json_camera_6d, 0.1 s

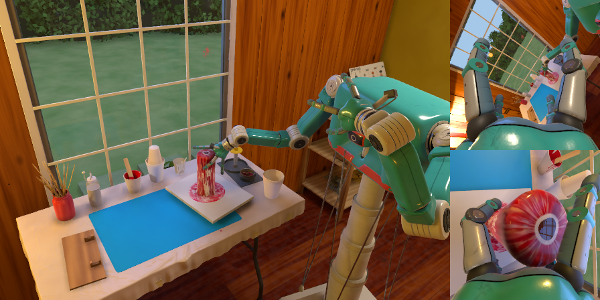R -86 54 1693, -72 57 40, 10 -49 87, 92, tips 0 -55 124, 93 0 111, 0 51 125, -95 0 110. L 288 -116 913, -23 -39 89, 96 4 27, 126, tips 0 73 123, 73 0 123, 0 -73 123, -73 0 123. Base. Camera 1101, 3 -87 -50
{"right": {"position": [-0.086, 0.054, 1.693], "rotation": [-0.689, -0.664, -0.289, 0.104, -0.486, 0.868], "gripper": 0.092, "thumb": [0.000, -0.055, 0.124], "index": [0.093, 0.000, 0.111], "middle": [0.000, 0.051, 0.125], "ring": [-0.095, 0.000, 0.110]}, "left": {"position": [0.288, -0.116, 0.913], "rotation": [0.142, -0.919, -0.368, 0.963, 0.041, 0.267], "gripper": 0.126, "thumb": [0.000, 0.073, 0.123], "index": [0.073, 0.000, 0.123], "middle": [0.000, -0.073, 0.123], "ring": [-0.073, 0.000, 0.123]}, "base": [0.000, 0.000, 0.000]}

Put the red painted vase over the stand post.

{"right": {"position": [-0.090, 0.056, 1.694], "rotation": [-0.688, -0.665, -0.291, 0.103, -0.486, 0.868], "gripper": 0.106, "thumb": [0.000, -0.060, 0.123], "index": [0.097, 0.000, 0.108], "middle": [0.000, 0.060, 0.124], "ring": [-0.096, 0.000, 0.108]}, "left": {"position": [0.288, -0.116, 0.913], "rotation": [0.143, -0.919, -0.368, 0.963, 0.043, 0.267], "gripper": 0.126, "thumb": [0.000, 0.073, 0.123], "index": [0.073, 0.000, 0.123], "middle": [0.000, -0.073, 0.123], "ring": [-0.073, 0.000, 0.123]}, "base": [0.000, 0.000, 0.000]}
